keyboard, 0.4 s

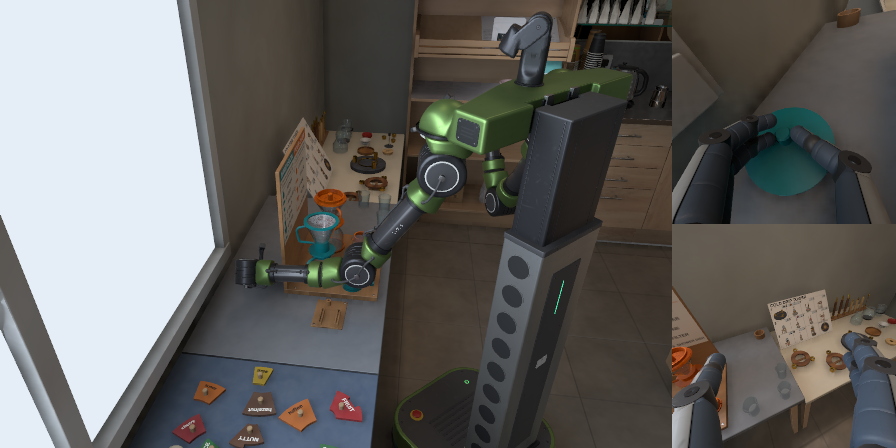R 315 678 1827, -82 34 46, 49 0 87, 126, tips 0 -75 146, 12 74 147, -12 74 147. L -297 1044 1446, -40 42 81, 90 34 26, 15, tips 0 16 144, 12 -16 146, -12 -16 146. Base. Camera 1075, 0 52 85, 100 1 0

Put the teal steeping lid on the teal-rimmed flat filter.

L> f1 w1 x2 thumb 0 -5 0 index 0 5 0 middle 0 5 0
